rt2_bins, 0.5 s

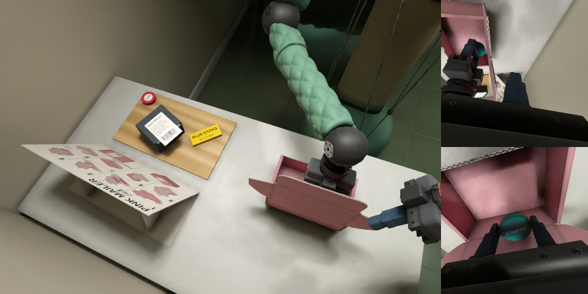R 814 2 907, 26 4 -97, -17 98 0, 56. L 873 110 1080, 40 -45 -80, 91 16 37, 0. Base. Camera 1110 -48 1671, -34 -31 -89, -53 84 -9

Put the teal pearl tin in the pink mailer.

0 128 128 76 128 128 128 131 128 128 128 128 128 128 254 128 128 128
